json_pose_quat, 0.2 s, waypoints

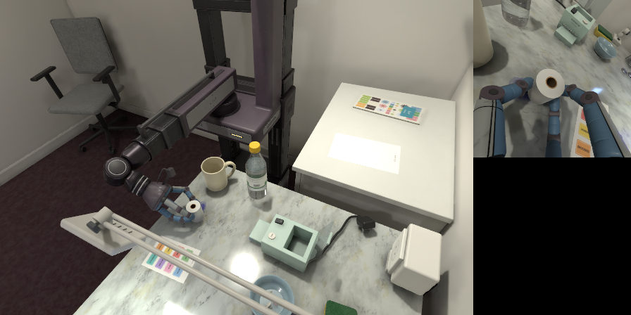R 548 203 37, -19 80 -57, 97 23 -1, 33, tips 0 -40 146, 13 12 148, -10 11 148. Camera 813 602 681, -58 -43 -69, -51 85 -10
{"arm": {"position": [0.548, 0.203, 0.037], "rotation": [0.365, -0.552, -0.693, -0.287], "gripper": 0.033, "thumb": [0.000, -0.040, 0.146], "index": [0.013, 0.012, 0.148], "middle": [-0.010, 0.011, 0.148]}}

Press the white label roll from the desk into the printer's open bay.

{"arm": {"rotation": [0.364, -0.552, -0.693, -0.286], "gripper": 0.018, "thumb": [0.000, -0.014, 0.137], "index": [0.007, -0.009, 0.141], "middle": [-0.011, -0.009, 0.143]}}
